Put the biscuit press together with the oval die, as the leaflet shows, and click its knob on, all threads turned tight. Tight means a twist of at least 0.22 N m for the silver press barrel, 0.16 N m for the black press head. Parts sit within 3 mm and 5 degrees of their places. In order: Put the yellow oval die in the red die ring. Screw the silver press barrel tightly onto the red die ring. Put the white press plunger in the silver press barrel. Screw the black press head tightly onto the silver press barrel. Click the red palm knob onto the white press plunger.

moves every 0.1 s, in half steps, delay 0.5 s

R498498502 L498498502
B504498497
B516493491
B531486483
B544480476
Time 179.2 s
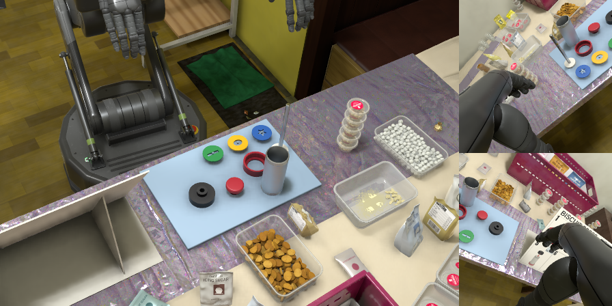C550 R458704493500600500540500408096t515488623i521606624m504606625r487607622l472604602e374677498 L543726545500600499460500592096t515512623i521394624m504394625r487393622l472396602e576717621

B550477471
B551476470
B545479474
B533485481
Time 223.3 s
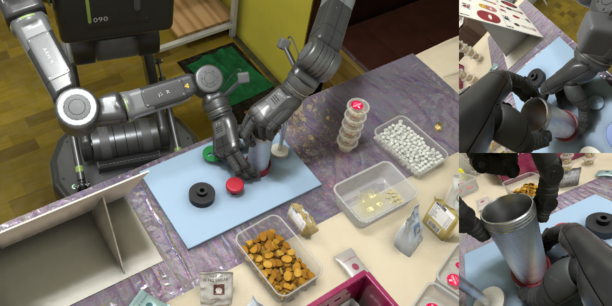C550 R529781473570569483477499403055t516512624i523582625m507582625r490543556l478542551e427752482 L531756473500600499595500530043t516482624i524425625m506425625r490458556l478459551e571703552

L498502502502586498500t499472493
Rt500534492i498483498 L498500502502546498500t498473493
L498500502502514498500t494471492i499515497
Lt492470492i500516497
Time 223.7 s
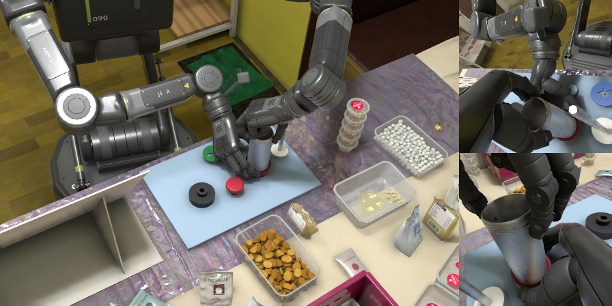C550 R529781473570569483477499403055t516512624i523582625m507582625r490543556l478542551e427752482 L530757473499600499589500455043t516483624i525425625m506425625r490458556l478459551e564704533

Lt492469491m501513496
L498500504502504498500t496478495i500512498m501509498
Rt498534492i499483498 Lt498493499i499503499m500503499
Lt500501500i499499500m500499500
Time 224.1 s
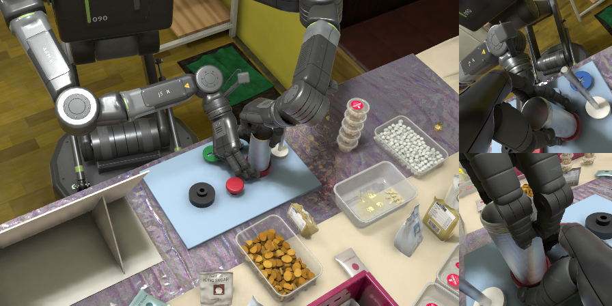C550 R529782473570569482476499403055t517512624i523582625m507582625r490543556l478542551e427752482 L530757473499600499566500425042t521482624i523424625m505426625r490458556l478459551e559704526

L498500502500504498500t499501500i499499500m500499500
L498500502t499502500i500498500m500498500
Lt499502500i500498500m500498500
Lt498506500i500494500m500493500r500501502l500500502
Lt496505500m501493500r500501504
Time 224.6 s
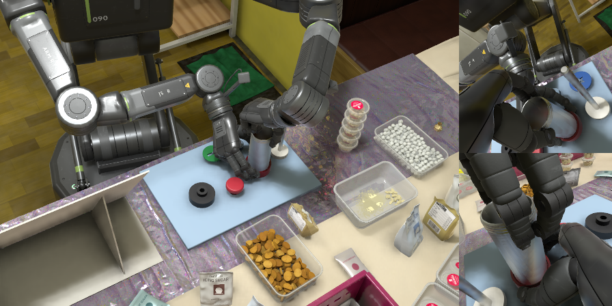C550 R529782473570569482476499403055t516512624i523582625m507582625r490543556l478542551e427752482 L530757473499600500566500425044t522483624i523423625m505425625r490458556l478459551e559704525

Lt495503500i500497500m501495500r500501503l501502505
L498498502500490500500t495497500i501504500m501502500r500501508l501502507e502494502
L498496502500452500500t497489500i500505500m501505500r500501506l501502505e519496528
L500494502500410500500t498497500i500502500m500502500r500501505l500501503
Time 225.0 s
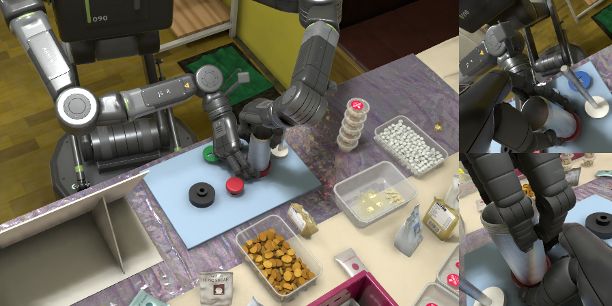C550 R529781473570569483477499403055t515512624i523582625m507582625r490543556l478542551e427752482 L530757473499600500565500424051t521487624i523420625m505422625r490458556l478459552e559704525

L500492502500388500500t500492500i500504500m500503500e550502585
L498492502500384500500t500502500i501500500m500500501e547496593
L498492502500384500500m500501500e542494601
L498492502500384500500t501503500i500499500m500499500e536496602
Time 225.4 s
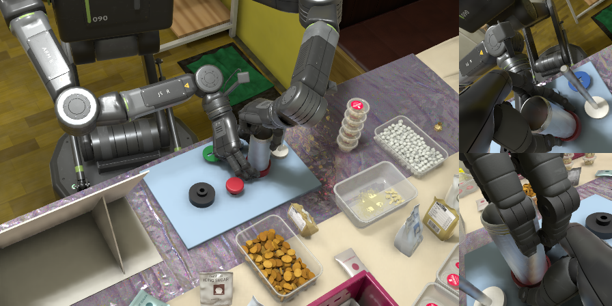C550 R529781473570569483477499403055t515512624i523582625m507582625r490543556l478542551e427752482 L530757473500600500569500427054t516488624i524419625m506418625r490459563l479461558e560703527

L498492502498384500500e527494593
L496492502498388500500t501500500e520488584
L496492502498400502500e512484565
L496494502498412500500t500499500e503484547
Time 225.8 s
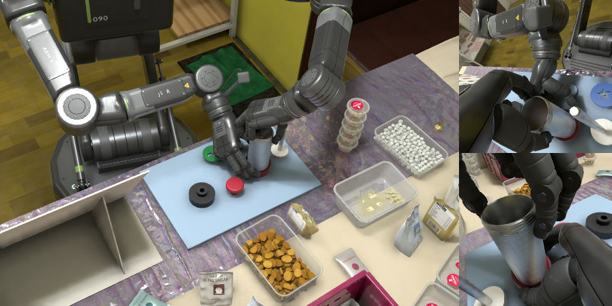C550 R529781474570569483477499403055t514512624i523582625m507582625r490543556l478542551e427752482 L530757473500600500600500494049t514485625i524421625m506421626r490460566l478461559e569703545

L498494500498418500500
L498496500498420500500
L498492500500420500500
L498490502500428502500e501502494
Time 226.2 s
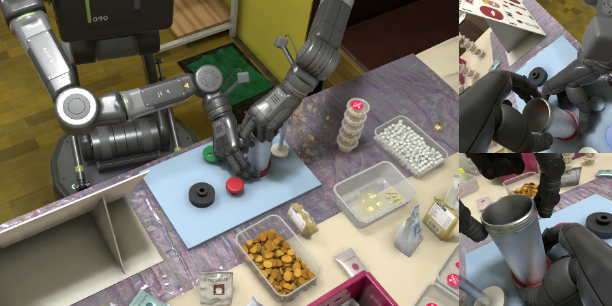C550 R529781474570569483477499403055t514512624i523582625m507582625r490543556l478542551e427752482 L530756473501600500575499567051t515487625i524421625m506420625r490460566l478461559e573700561

L500482500497452510500e504514504
L502474502494472520500
L508466505491482525500
L511466509489484529500
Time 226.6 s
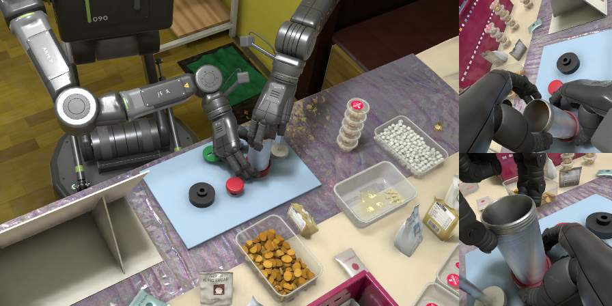C550 R529781474570569483477500403055t514512624i523582625m507582625r490543556l478542551e427752482 L530755473500600500527500596051t515486625i524421625m506420625r490460566l478461559e573697565

L517474516489484531500
L522482520489484533500
L530486525489482533500
L533490529489482533500
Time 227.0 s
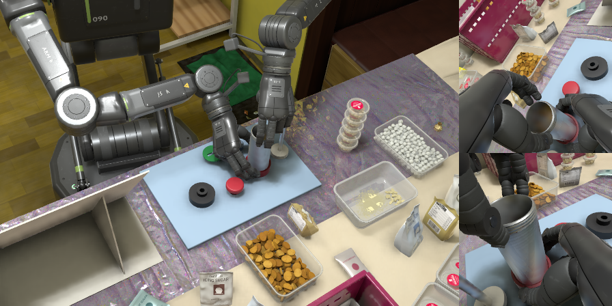C550 R529781474570569483477500403055t514512624i523582625m507582625r490543556l478542551e427752482 L530751473491600497496503600051t515486625i524421625m506420625r490460566l478461559e574700568

L533494531489484533500
Rt502533492 L533494531489484533500
L533494529489482533500
L533494529489482531500
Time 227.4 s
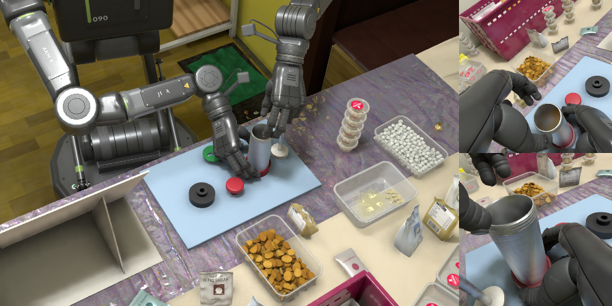C550 R529781474570569483477500403055t514512624i523582625m507582625r490543556l478542551e427752482 L534746476471595486483509598050t515486625i524421625m506420625r490460566l478461559e574707581

L533494529489484531500
L533494531489484533500
L533496531489482533500e475536554
L531496531489482533500e473538550
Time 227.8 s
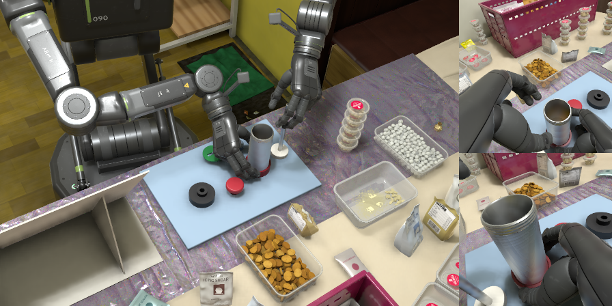C550 R529781474570569483477500403055t514512624i523582625m507582625r490543556l478542551e427752482 L540745481452584475469511594050t515486625i524421625m506420625r490460566l478461559e572715595

L531496529489484531500e471542547
L529494527489484531500e472538543
L522498522489484531500e474530536
L513504515491484531500
